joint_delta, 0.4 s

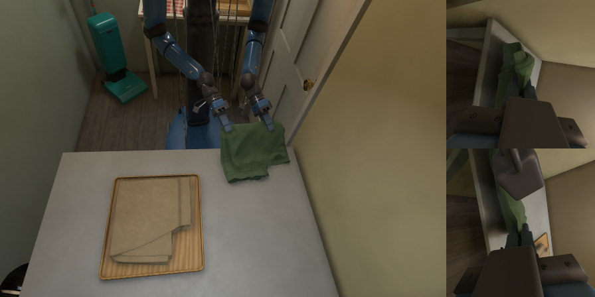R joints -28 -17 99 -35 -25 -39, 481 -63 124, 86 19 -47, 49 -10 86, 9. L joints -29 -10 92 -57 -44 150, 521 120 120, 86 19 -47, 49 -9 87, 11. Torso joints 785. Base. Camera 1063 -387 937, -50 27 -82, 34 93 10

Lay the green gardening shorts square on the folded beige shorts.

R502498527545469459497 L505496530543486445494 B500500500
